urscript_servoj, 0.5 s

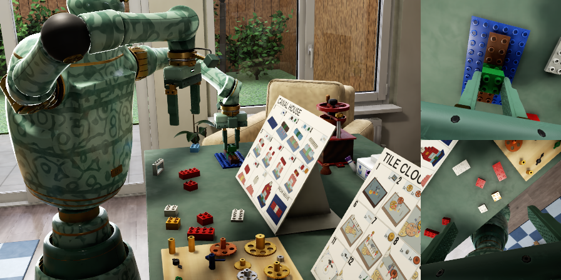R joints 131 32 -101 107 -99 107 -142, 450 -119 300, 0 0 -100, 0 -100 0, 110. L joints 99 88 -110 121 103 -86 2, 367 419 57, -1 1 -100, 85 53 0, 30. Torso joints 254. Base. Camera 947 -1151 560, -37 89 -27, 93 38 -4
servoj([2.2842, 0.5657, -1.7593, 1.8703, -1.7247, 1.8686, -2.4800]) # right
rq_move(0) # right
servoj([1.7354, 1.5294, -1.9121, 2.1173, 1.8027, -1.5002, 0.0433]) # left
rq_move(184) # left
set_torso([0.254])
set_base([0.000, 0.000, 0.0000])

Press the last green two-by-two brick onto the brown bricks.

servoj([1.7154, 1.5330, -1.9209, 2.1067, 1.7772, -1.4482, 0.0113]) # left
rq_move(254) # left
set_base([0.000, 0.000, -0.0002])
